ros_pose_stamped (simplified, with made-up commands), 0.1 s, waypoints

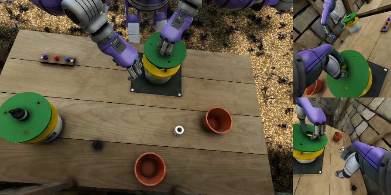R 477 -214 239, 0 0 -100, 66 75 0, 48, tips 15 15 124, 21 79 125, 4 78 125, -13 79 122. L 389 -52 207, 0 0 -100, -70 71 0, 28, tips 15 -24 124, 21 -66 125, 4 -67 125, -12 -61 122. Base. Camera 781 -252 751, -34 15 -93, 19 98 9
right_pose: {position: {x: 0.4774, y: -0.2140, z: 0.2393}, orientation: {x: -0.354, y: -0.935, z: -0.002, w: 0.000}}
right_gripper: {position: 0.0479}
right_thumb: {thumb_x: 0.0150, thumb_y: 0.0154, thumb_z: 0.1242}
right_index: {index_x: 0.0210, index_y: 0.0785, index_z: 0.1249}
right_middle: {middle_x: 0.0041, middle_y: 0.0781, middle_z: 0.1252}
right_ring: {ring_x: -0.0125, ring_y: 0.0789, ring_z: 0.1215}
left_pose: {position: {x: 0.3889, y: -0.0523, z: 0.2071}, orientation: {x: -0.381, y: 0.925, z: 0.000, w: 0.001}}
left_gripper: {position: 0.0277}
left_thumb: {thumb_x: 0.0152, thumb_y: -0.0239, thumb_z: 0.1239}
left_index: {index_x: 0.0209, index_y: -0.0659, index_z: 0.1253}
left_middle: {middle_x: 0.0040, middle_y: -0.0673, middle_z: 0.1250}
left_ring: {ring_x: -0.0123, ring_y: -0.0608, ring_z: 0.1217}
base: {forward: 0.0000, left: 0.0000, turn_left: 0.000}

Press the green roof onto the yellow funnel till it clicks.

right_pose: {position: {x: 0.4773, y: -0.2140, z: 0.2392}, orientation: {x: -0.353, y: -0.936, z: 0.000, w: 0.000}}
right_gripper: {position: 0.0477}
right_index: {index_x: 0.0210, index_y: 0.0787, index_z: 0.1251}
right_middle: {middle_x: 0.0038, middle_y: 0.0786, middle_z: 0.1252}
right_ring: {ring_x: -0.0127, ring_y: 0.0788, ring_z: 0.1215}
left_pose: {position: {x: 0.3895, y: -0.0532, z: 0.2042}, orientation: {x: -0.381, y: 0.924, z: 0.000, w: 0.000}}
left_gripper: {position: 0.0140}
left_thumb: {thumb_x: 0.0173, thumb_y: -0.0471, thumb_z: 0.1169}
left_index: {index_x: 0.0204, index_y: -0.0505, index_z: 0.1204}
left_middle: {middle_x: 0.0045, middle_y: -0.0598, middle_z: 0.1226}
left_ring: {ring_x: -0.0123, ring_y: -0.0613, ring_z: 0.1217}
base: {forward: 0.0002, left: -0.0002, turn_left: 0.000}
